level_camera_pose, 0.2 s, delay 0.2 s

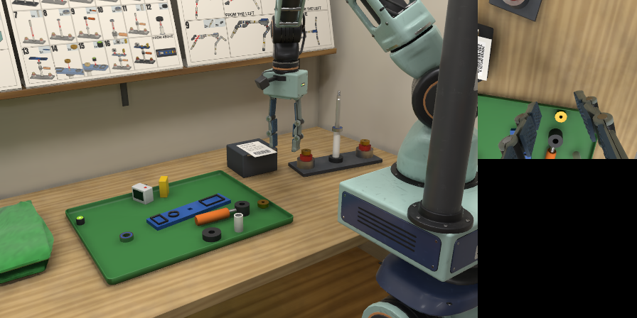R 108 406 1161, 0 100 0, 84 0 -55, 52. Base. Camera 568, -1 36 93, 100 2 0
R527602540500600500584500445052 B500500500

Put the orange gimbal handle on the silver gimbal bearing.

R510614525500600500564501423052
